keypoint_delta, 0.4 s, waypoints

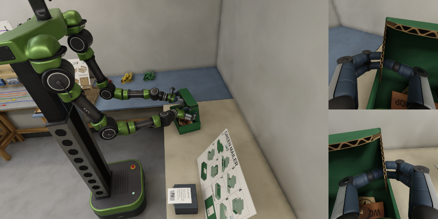R 136 839 954, 96 24 11, 11 0 -99, 0, tips 0 -5 124, 12 9 130, -12 9 129. L 81 840 1159, 89 24 38, 39 0 -92, 0, tips 0 5 124, 12 -9 129, -12 -9 129. Base. Camera 992, -6 63 77, 100 10 0

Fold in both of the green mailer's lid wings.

R480533480496463534502463535t500507495i500490494m500491495 L472533507514462471520462472t500493495i500509495m500509495 B500500500
